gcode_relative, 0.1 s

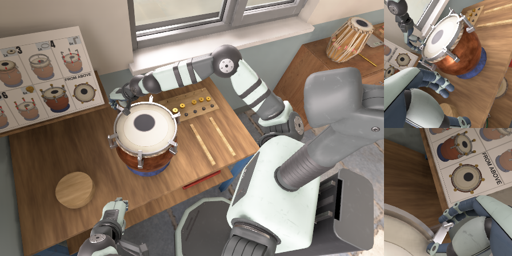R 652 -105 267, 0 0 -100, 100 -3 0, 32, tips 13 15 105, 21 58 106, 5 60 106, -9 36 47. L 397 242 322, -3 -1 -100, -51 86 0, 43, tips 13 -12 105, 20 -67 105, 5 -67 105, -8 -34 55. Base. Camera 246 316 1012, 13 -54 -83, -90 -42 13

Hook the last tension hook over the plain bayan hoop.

T2 G91 G1 X0.0 Y0.0 Z0.0 A0.0 B0.0 C0.0 S43.1
